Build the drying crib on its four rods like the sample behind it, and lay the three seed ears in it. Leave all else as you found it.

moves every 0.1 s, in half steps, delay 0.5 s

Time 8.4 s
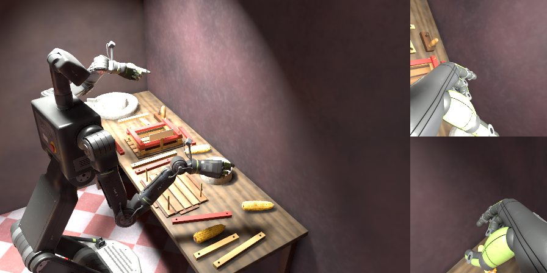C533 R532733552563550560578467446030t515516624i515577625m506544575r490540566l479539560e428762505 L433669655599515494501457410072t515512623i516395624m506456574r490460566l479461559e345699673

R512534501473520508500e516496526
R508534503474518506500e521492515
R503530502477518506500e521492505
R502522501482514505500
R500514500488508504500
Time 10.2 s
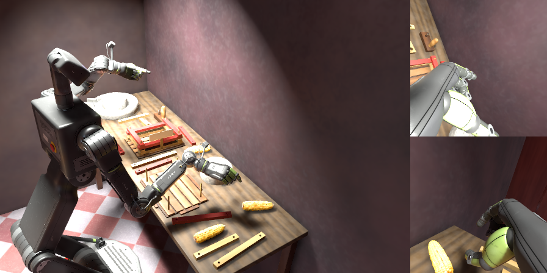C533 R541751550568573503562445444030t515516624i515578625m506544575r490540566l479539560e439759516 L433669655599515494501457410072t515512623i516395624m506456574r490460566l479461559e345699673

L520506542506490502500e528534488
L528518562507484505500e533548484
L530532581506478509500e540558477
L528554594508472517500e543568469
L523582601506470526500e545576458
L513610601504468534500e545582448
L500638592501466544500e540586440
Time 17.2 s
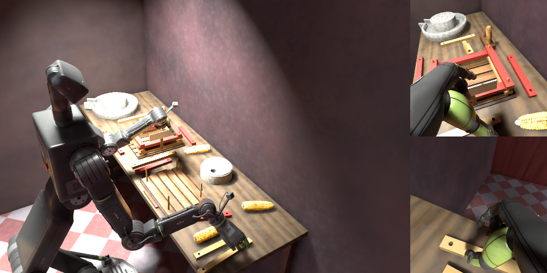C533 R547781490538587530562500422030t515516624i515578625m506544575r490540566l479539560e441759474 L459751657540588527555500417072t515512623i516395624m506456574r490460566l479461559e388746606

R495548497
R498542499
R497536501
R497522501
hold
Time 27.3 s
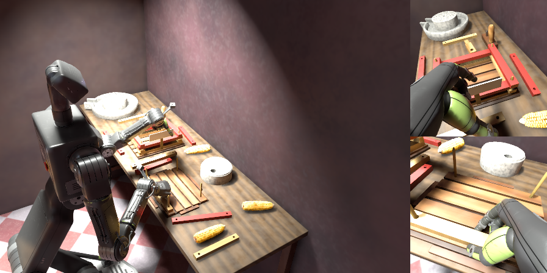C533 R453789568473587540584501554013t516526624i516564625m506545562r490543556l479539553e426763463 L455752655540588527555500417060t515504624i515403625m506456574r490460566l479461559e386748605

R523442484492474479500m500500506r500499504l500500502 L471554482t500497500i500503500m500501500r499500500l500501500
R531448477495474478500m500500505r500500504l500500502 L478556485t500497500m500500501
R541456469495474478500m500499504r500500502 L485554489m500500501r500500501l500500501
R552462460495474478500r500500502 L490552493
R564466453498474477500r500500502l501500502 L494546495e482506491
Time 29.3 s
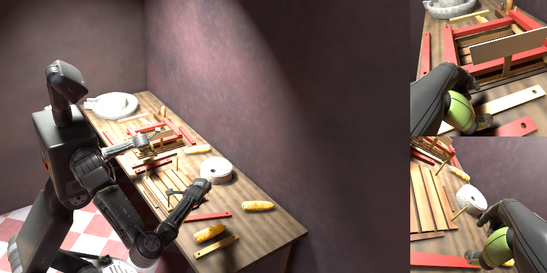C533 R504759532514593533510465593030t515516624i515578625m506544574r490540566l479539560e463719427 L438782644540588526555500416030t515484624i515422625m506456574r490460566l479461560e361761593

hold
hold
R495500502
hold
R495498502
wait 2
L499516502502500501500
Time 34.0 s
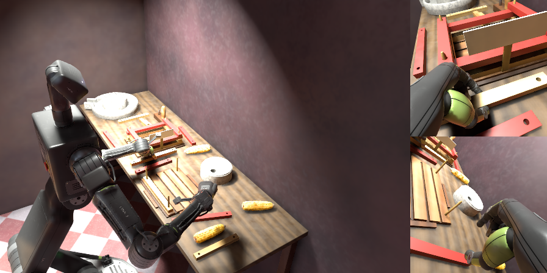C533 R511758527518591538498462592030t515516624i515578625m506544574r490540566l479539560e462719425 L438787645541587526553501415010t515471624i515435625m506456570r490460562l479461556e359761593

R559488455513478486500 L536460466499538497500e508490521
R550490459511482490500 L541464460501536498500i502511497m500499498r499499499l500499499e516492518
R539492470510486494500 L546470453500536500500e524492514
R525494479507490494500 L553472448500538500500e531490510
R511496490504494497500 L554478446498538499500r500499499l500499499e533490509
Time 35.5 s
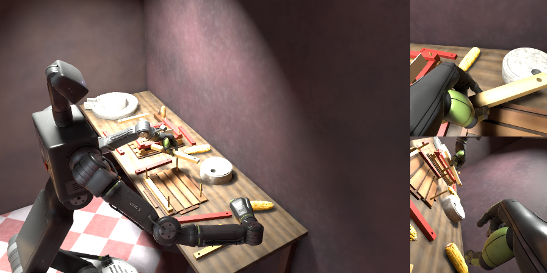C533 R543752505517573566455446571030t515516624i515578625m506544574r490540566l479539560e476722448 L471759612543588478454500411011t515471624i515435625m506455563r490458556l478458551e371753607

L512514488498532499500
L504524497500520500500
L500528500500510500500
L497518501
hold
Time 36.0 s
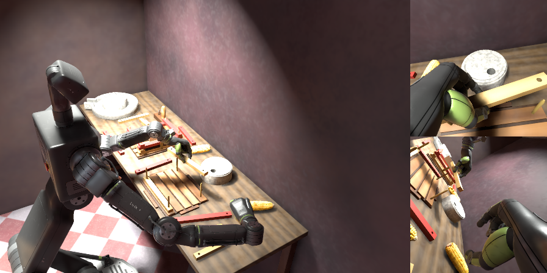C533 R543752505517573566455446571030t515516624i515578625m506544574r490540566l479539560e476722448 L487759597532588466427500432011t515471624i515435625m506455563r490458556l478458551e383748606

hold
hold
hold
hold
R496496500 L496498500
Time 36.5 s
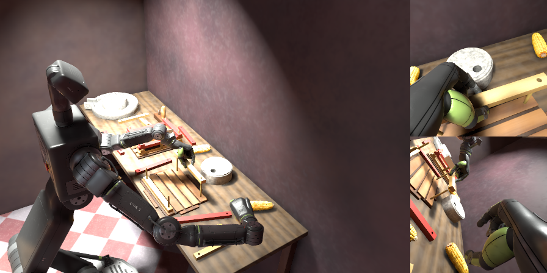C533 R543752505517573566455446571030t515516624i515578625m506544574r490540566l479539560e476722448 L489764595526588460416500445011t515471624i515435625m506455563r490458556l478458551e383747608

R496494500
hold
hold
hold
Lt500490497r500499500l501501501
hold
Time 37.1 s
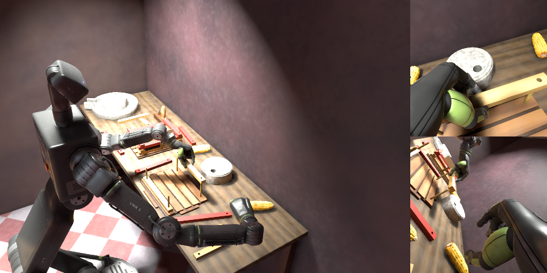C533 R543752505517573566455446571030t515516624i515578625m506544574r490540566l479539560e476722448 L489764595526588460416500445011t515471624i515435625m506455563r490458556l478458551e383747608

hold
Ll501501501
Lt501490498
hold
hold
L497498501
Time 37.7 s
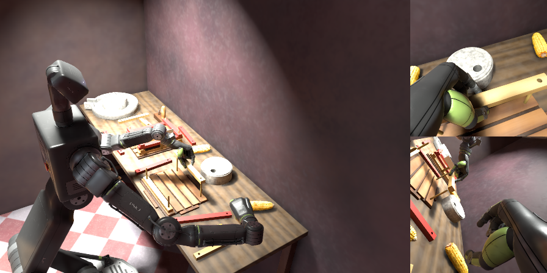C533 R543752504517573566455446571030t515516624i515578625m506544574r490540566l479539560e476722448 L488765595526588460416500445011t515471624i515435625m506455563r490457556l478458552e383747608

hold
hold
L497500501498496499500
L498502499498494499500
L498504499498496499500
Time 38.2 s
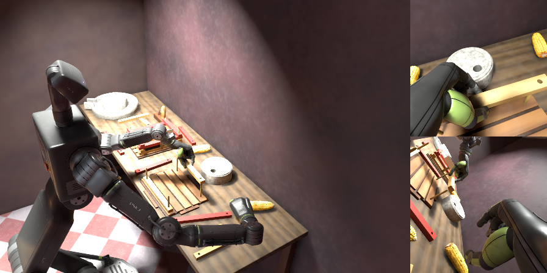C533 R543752504517573566455446571030t515516624i515578625m506544574r490540566l479539560e476722448 L488765595526588460416500445011t514471624i516435625m506455563r490457556l479459552e383747608

L498506499
L498510499
L498514499
L497516501
L497520501
L497534501
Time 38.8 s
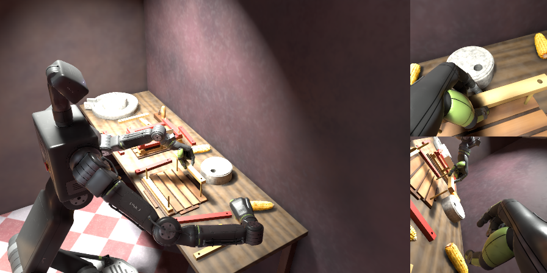C533 R543752504517573566455446571030t515516624i515578625m506544574r490540566l479539560e476722448 L489766595527587460418499443011t514471624i516435625m506455563r490457556l479459552e383748607

L497546501
L497550501
L498550499
L498550499
L497546501e496504494
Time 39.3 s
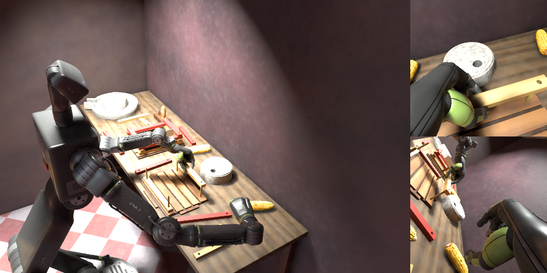C533 R543752504517573566455446571030t515516624i515578625m506544574r490540566l479539560e476722448 L489771595527587460418499443011t514471624i516435625m506455563r490457556l479459552e382749606

L496534500e497502496
L497520501e499502497
L498508499e504502497
Le503500499
hold
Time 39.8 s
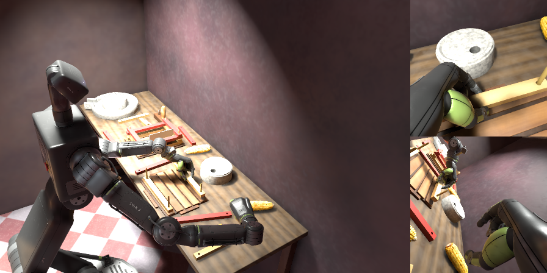C533 R543752504517573566455446571030t515516624i515578625m506544574r490540566l479539560e476722448 L489785595527587460418499443011t514471624i516435625m506455563r490457556l479459552e379752603

R497498501
R496500500498500499500 Lt501492498i501508498l500501501
R488508497495500496500 Lt500497499i500503499
R481518493491500491500 Lt500501500i500499500l500499500
R476528489488502488500 Lt500503500i500497500l500499500
R471534486485502484500 L497494501t500505500i500495500
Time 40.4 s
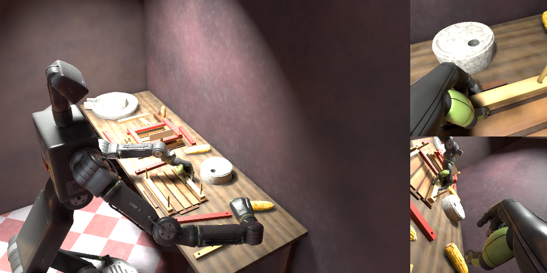C533 R543752504517573566455446571030t515516624i515578625m506544574r490540566l479539560e476722448 L489789595527587460418499443011t514471624i516435625m506455563r490457556l479459552e379753602

R467536485484502483500 L497472501502502501500t500514500i500487500m500501505r500502503l501502502
R467536485484502483500 L498448504504506502500t501511500i500490500m500502507r500501503l500501504
R469538485484502483500 L492446512509516504500t501507500m500501509r500502507l500501503
R468540487484500483500 L484452524514526509500l500500502
R467540486484500483500 L472454540518532509500m500499504r500500504l500500502
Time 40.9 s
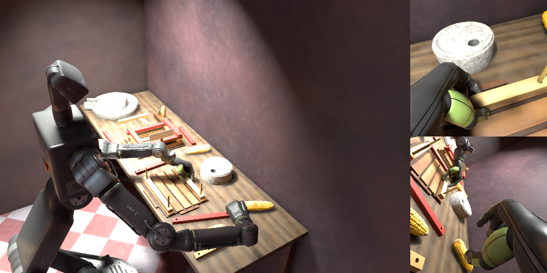C533 R539758502523577560452455575030t515516624i515578625m506544574r490540566l479539560e472724443 L489790594527587460418499443014t514473624i515433625m506455563r490457556l478459552e379753602

R467538486484502483500 L461454555518532509500r500500502
R469536485484502483500e474488466 L451456567519530507500r500500502
R471536486485502484500 L446458576517528506500m500500501l501500502
R475532488486500487500 L445462580515528505500
R478526490489500490500 L445468578516528503500r500501501
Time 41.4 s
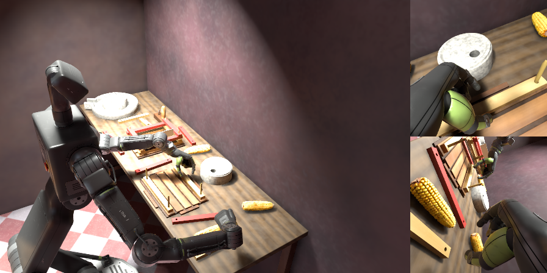C533 R532769498536581547447475581030t515516624i515578625m506544574r490540566l479539560e463726431 L486778598518592464411499455030t515484624i515422625m506457572r490459563l478461556e380748609

R484518492491500491500 L444470576519530502500
R485512495494500493500 L445470574519532502500
R490506498497500496500 L446470572520532500500
L447472570520530500500
L450472569519528498500
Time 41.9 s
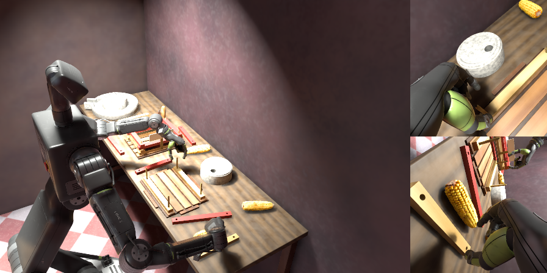C533 R525779494547581536446494584030t515516624i515578625m506544574r490540566l479539560e455723423 L473768618504597477402500481030t515484624i515422625m506456574r490459565l479461559e374738625

L453474562517526497500
L461480550514522498500
L473486534509516500500
L485492517504508500500
hold
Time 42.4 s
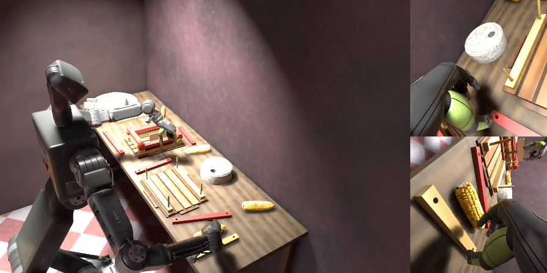C533 R523782493550580533446499584030t515516624i515578625m506544574r490540566l479539560e453723420 L458760638499600495400500509030t515484624i515422625m506456574r490460566l479461559e363728635

hold
hold
hold
hold
R499498497
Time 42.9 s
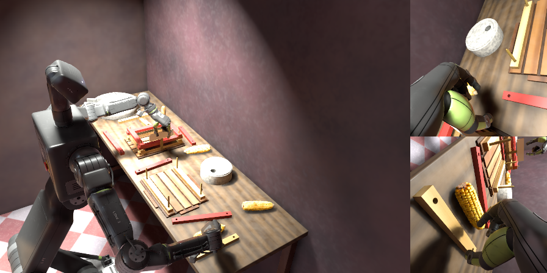C533 R523782493550580533446499584030t515516624i515578625m506544574r490540566l479539560e453723420 L451756648500600504403499524030t515484624i515422625m506456574r490460566l479461559e357723639

L499500497
hold
L498498499
hold
R497502501
R497522501
R498544504499500502500
R498550504
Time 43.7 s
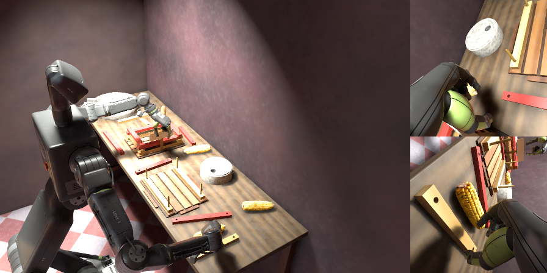C533 R523782492550580533446499584030t515516624i515578625m506544574r490540566l479539560e453723420 L451757648500600504403499524030t515484624i515422625m506456574r490460566l479461559e357724638

R497542501
R498522499
hold
R498498499
hold
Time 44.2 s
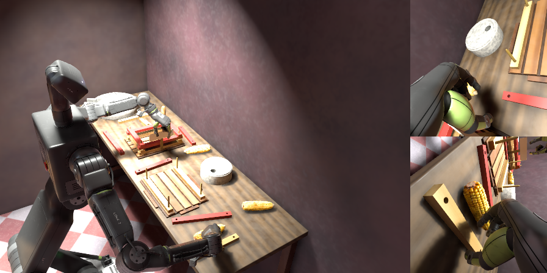C533 R523789493549581533446499584030t515516624i515578625m506544574r490540566l479539560e453726423 L451757648500600504403499524030t515484624i515422625m506456574r490460566l479461559e357724638

Rt500505500i500495500
R498498499
Rt500505500i500495500
Rt500504500i500495500
Rt500504500i500495500
Rt500504500i500494500
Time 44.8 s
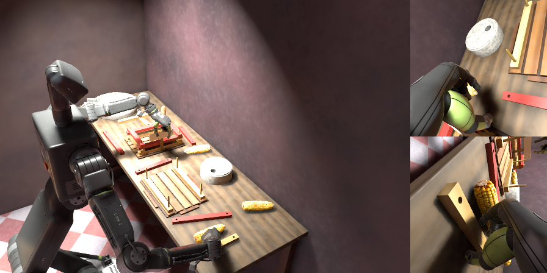C533 R523793493550581532446499584030t515516624i515578625m506544574r490540566l479539560e453730425 L451757648500600504403499524030t515484624i515422625m506456574r490460566l479461559e357724638

Rt500504500i500494500
Rt500504500i500494500
Rt500505500i500494500
Rt500505500i501494500
Rt500502499i500497499
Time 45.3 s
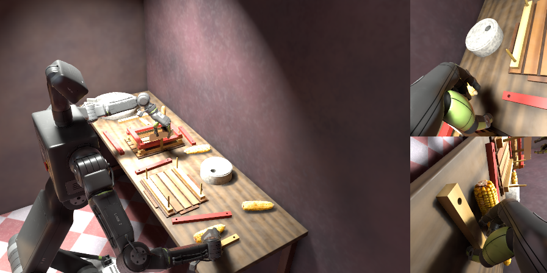C533 R523793493550581532446499584019t515523624i515570626m506544574r490540566l479539560e453730425 L451757648500600504403499524030t515484624i515422625m506456574r490460566l479461559e357724638

Rt500506498i501493497m500500499r500500499l500500499
Rt501510497i502489496m500500497r500500497l501500497
R497498501t501512497i502488497
R497492501t501512497m500500497r500500497 L495498502
R496466503m500500497r500500497l501500497 L486496516505508498500
R494438508m500500497e507460475 L474494532511518496500
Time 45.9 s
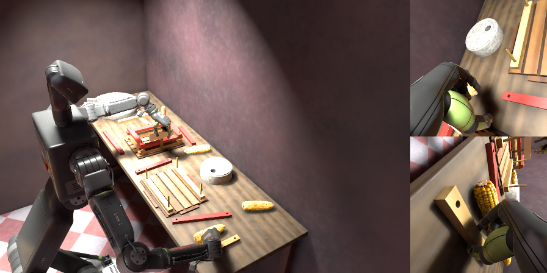C533 R523793493550581532446499584012t515527625i515564626m506544574r490540566l479539560e453730425 L451757648500600504403499524030t515484624i515422625m506456574r490460566l479461559e357724638

R478426532m500500497r500500497 L463494546513524495500
R462430557m500500497r500500497l500500498 L455494554516526494500
R453440575 L454494556517528492500
R450450583m500500497r500501497l500501498 L454494556518528491500
R448456586 L454494556518528491500
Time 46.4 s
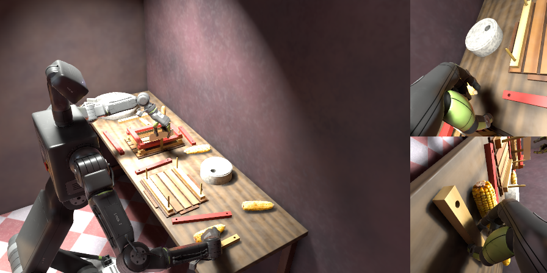C533 R523791493549581532446499584011t515527624i516563626m506544570r490540562l479539556e453728424 L450756649501600505403499526030t515484624i515422625m506456574r490460566l479461559e356723639

R449460584 L455494554516528490500
R447462584m500501498r499501499l500501499 L457492555514530489500
R446462585 L456492556514530489500
R446462585 L454494556515528487500
R447464584r500501499l500501499 L455494554515528487500
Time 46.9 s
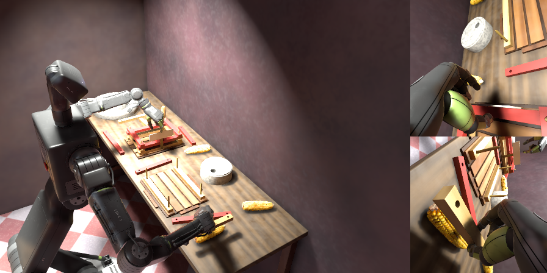C533 R514775509550581532446500584011t515527624i516563626m507544566r491540558l479539553e456720420 L440755664510598519413500548030t515484624i515422625m506456574r490460566l479461559e348720641

R446466585 L458494551512526488500
R448472586 L463494545510524489500
R452484579 L470496535509520491500
R457498568502498501500 L480494524506514492500
R472518540 L489496510
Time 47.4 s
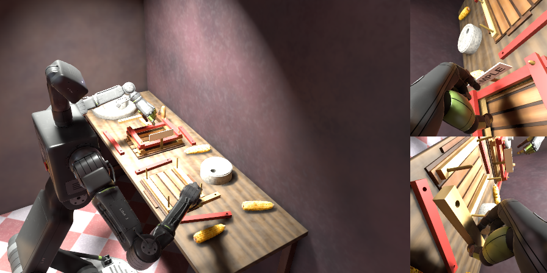C533 R500765532550581532446500584012t515527624i516563626m507545563r490541557l479541552e461726429 L429753679526593527428500570030t515484624i515422625m506456574r490460566l479461559e343717641

R490532513
R499524497 L500494496502500501500
R500508496
hold
hold
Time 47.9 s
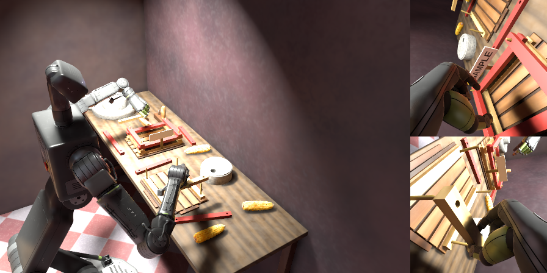C533 R487760554549581532446500584012t515527624i516563626m507545563r490542556l478542551e465737448 L420752691541587528444500583030t515484624i515422625m506456574r490460566l479461559e344715642

hold
hold
R502498496
R503498495 L500496496
hold
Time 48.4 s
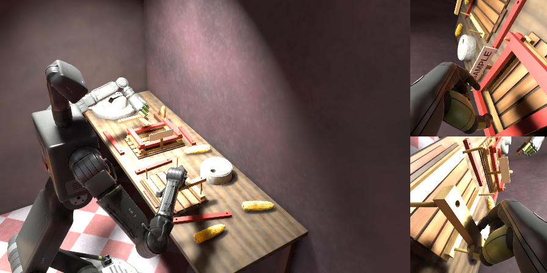C533 R485764556549581533446499584012t515527624i516563626m507545563r490542556l478542551e463739450 L420752691541587528444500583030t515484624i515422625m506456574r490460566l479461559e344715642

Rt502511497r500501500
R499498497498500499500
hold
Rl501499502
hold
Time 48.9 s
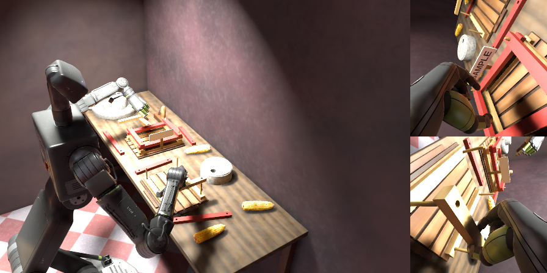C533 R486765556549581532446499584012t515527624i516563626m507545563r490542556l478542551e464739449 L420752691541587528444500583030t515484624i515422625m506456574r490460566l479461559e344715642

hold
Rl501499501
hold
hold
hold
hold
